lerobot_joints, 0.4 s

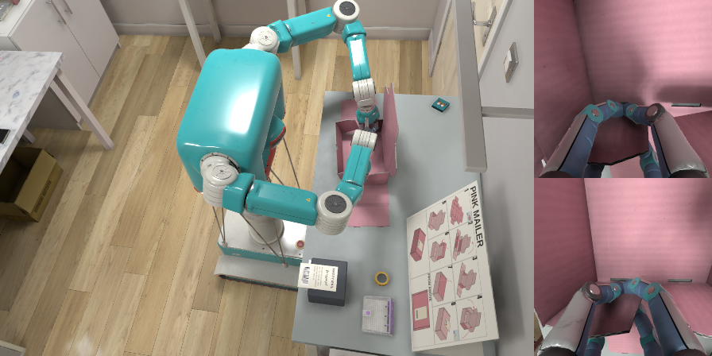R joints 82 23 -81 91 -94 81 -60, 400 -14 838, -7 0 -100, 80 -60 -5, 0, tips 0 -6 122, 8 0 123, 0 7 122, -10 0 122. L joints 73 57 -84 116 -111 73 -52, 428 213 825, 16 1 -99, -63 -77 -11, 3, tips 0 7 123, 6 0 122, 0 -9 122, -7 0 122. Torso joints 415. Base. Camera 425 -821 2160, -21 49 -85, 97 21 -12
{"right_j1.pos": 81.7, "right_j2.pos": 23.2, "right_j3.pos": -80.9, "right_j4.pos": 91.0, "right_j5.pos": -94.4, "right_j6.pos": 81.3, "right_j7.pos": -59.7, "right_grip.pos": 0, "right_thumb_x.pos": 0.0, "right_thumb_y.pos": -5.9, "right_thumb_z.pos": 122.2, "right_index_x.pos": 7.5, "right_index_y.pos": 0.0, "right_index_z.pos": 123.1, "right_middle_x.pos": 0.0, "right_middle_y.pos": 7.4, "right_middle_z.pos": 121.8, "right_ring_x.pos": -9.7, "right_ring_y.pos": 0.0, "right_ring_z.pos": 122.3, "left_j1.pos": 72.7, "left_j2.pos": 57.0, "left_j3.pos": -83.5, "left_j4.pos": 115.6, "left_j5.pos": -111.0, "left_j6.pos": 72.7, "left_j7.pos": -52.3, "left_grip.pos": 2, "left_thumb_x.pos": 0.0, "left_thumb_y.pos": 7.0, "left_thumb_z.pos": 122.6, "left_index_x.pos": 6.3, "left_index_y.pos": 0.0, "left_index_z.pos": 122.2, "left_middle_x.pos": 0.0, "left_middle_y.pos": -8.9, "left_middle_z.pos": 122.1, "left_ring_x.pos": -7.3, "left_ring_y.pos": 0.0, "left_ring_z.pos": 122.2, "t1.pos": 414.8, "forward.pos": 0.0, "left.pos": 0.0, "turn_left.pos": 0.0}

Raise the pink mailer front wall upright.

{"right_j1.pos": 80.1, "right_j2.pos": 21.6, "right_j3.pos": -80.6, "right_j4.pos": 83.3, "right_j5.pos": -90.8, "right_j6.pos": 81.8, "right_j7.pos": -64.0, "right_grip.pos": 0, "right_thumb_x.pos": 0.0, "right_thumb_y.pos": 12.1, "right_thumb_z.pos": 109.6, "right_index_x.pos": -19.2, "right_index_y.pos": 0.0, "right_index_z.pos": 102.0, "right_middle_x.pos": 0.0, "right_middle_y.pos": -17.2, "right_middle_z.pos": 103.1, "right_ring_x.pos": 17.0, "right_ring_y.pos": 0.0, "right_ring_z.pos": 103.1, "left_j1.pos": 70.9, "left_j2.pos": 55.6, "left_j3.pos": -85.6, "left_j4.pos": 121.0, "left_j5.pos": -131.5, "left_j6.pos": 72.8, "left_j7.pos": -43.0, "left_grip.pos": 0, "left_thumb_x.pos": 0.0, "left_thumb_y.pos": -11.2, "left_thumb_z.pos": 110.3, "left_index_x.pos": -20.0, "left_index_y.pos": 0.0, "left_index_z.pos": 101.6, "left_middle_x.pos": 0.0, "left_middle_y.pos": 17.1, "left_middle_z.pos": 103.1, "left_ring_x.pos": 17.7, "left_ring_y.pos": 0.0, "left_ring_z.pos": 102.7, "t1.pos": 414.5, "forward.pos": -0.1, "left.pos": 0.0, "turn_left.pos": 0.0}
